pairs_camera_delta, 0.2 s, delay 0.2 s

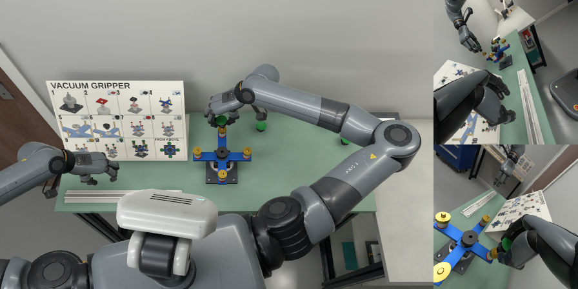R 17 -70 1093, 0 44 90, -100 -1 0, 24, tips 16 27 123, 25 67 124, 6 68 124, -13 41 60. L -340 103 1054, 0 46 89, -94 31 -16, 36, tips 17 -20 124, 26 -72 124, 6 -73 124, -13 -41 67. Camera 1141, 0 -45 -89

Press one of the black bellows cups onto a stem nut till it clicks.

R: position x=+3 y=+3 z=+5 rotation rx=+3.5 ry=-4.0 rz=+2.0 grip=-15 thumb thumb_x=+1 thumb_y=+3 thumb_z=-1 index index_x=+0 index_y=-2 index_z=-1 middle middle_x=+0 middle_y=-1 middle_z=+0 ring ring_x=+0 ring_y=+0 ring_z=+0 | L: position x=+0 y=+0 z=+0 grip=-1 thumb thumb_x=+0 thumb_y=+0 thumb_z=+0 index index_x=+0 index_y=+0 index_z=+0 middle middle_x=+0 middle_y=-1 middle_z=+0 ring ring_x=+0 ring_y=+0 ring_z=+0
